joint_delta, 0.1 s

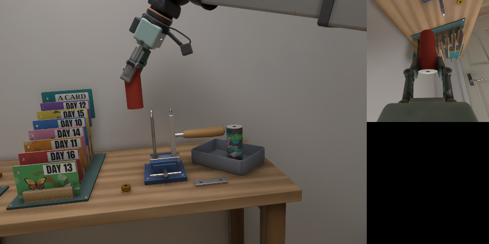R joints -40 103 219 219 17 -75 -32, 755 681 248, 17 51 -84, -95 30 0, 39. Torso joints 542. Camera 10 642 299, 97 -11 -24, -12 -99 -6

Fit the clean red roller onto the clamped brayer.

R494524478478477489549461
